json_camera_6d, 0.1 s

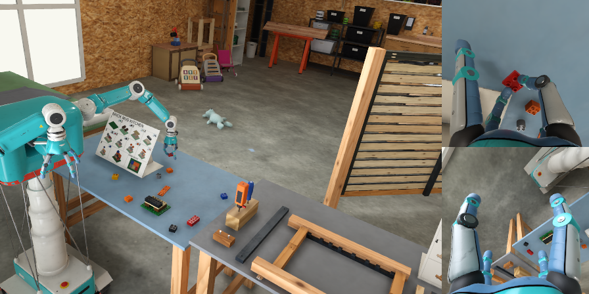R -597 78 1274, -10 89 45, 54 -34 78, 126, tips 0 -73 123, 72 0 123, 0 72 123, -72 0 123. L -326 38 2201, -9 89 45, 88 -14 45, 18, tips 0 14 123, 85 0 118, 0 -17 124, -86 0 117. Base. Camera 1129, 10 -89 -45
{"right": {"position": [-0.597, 0.078, 1.274], "rotation": [-0.839, -0.321, 0.440, 0.535, -0.336, 0.775], "gripper": 0.126, "thumb": [0.000, -0.073, 0.123], "index": [0.072, 0.000, 0.123], "middle": [0.000, 0.072, 0.123], "ring": [-0.072, 0.000, 0.123]}, "left": {"position": [-0.326, 0.038, 2.201], "rotation": [-0.465, -0.434, 0.771, 0.880, -0.139, 0.453], "gripper": 0.018, "thumb": [0.000, 0.014, 0.123], "index": [0.085, 0.000, 0.118], "middle": [0.000, -0.017, 0.124], "ring": [-0.086, 0.000, 0.117]}, "base": [0.000, 0.000, 0.000]}

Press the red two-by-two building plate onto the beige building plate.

{"right": {"position": [-0.597, 0.079, 1.273], "rotation": [-0.839, -0.321, 0.440, 0.535, -0.337, 0.775], "gripper": 0.126, "thumb": [0.000, -0.073, 0.123], "index": [0.072, 0.000, 0.123], "middle": [0.000, 0.072, 0.123], "ring": [-0.072, 0.000, 0.123]}, "left": {"position": [-0.323, 0.017, 2.190], "rotation": [-0.465, -0.434, 0.772, 0.880, -0.137, 0.454], "gripper": 0.003, "thumb": [0.000, 0.005, 0.119], "index": [0.086, 0.000, 0.117], "middle": [0.000, -0.003, 0.117], "ring": [-0.083, 0.000, 0.119]}, "base": [0.000, 0.000, 0.000]}
